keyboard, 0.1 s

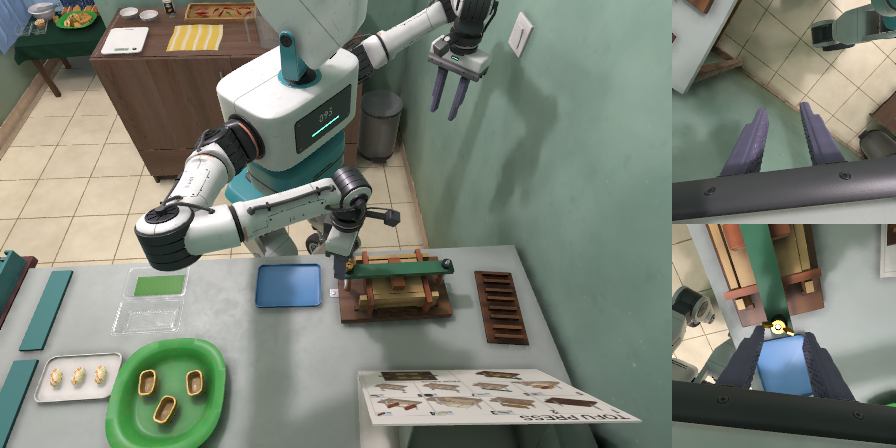R 32 754 444, -1 100 0, -32 0 -95, 50. L 287 601 810, 0 100 0, -76 0 65, 41. Base. Camera 1712, 2 80 59, 100 -2 0

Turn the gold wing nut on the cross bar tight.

R> d14 s9 q1
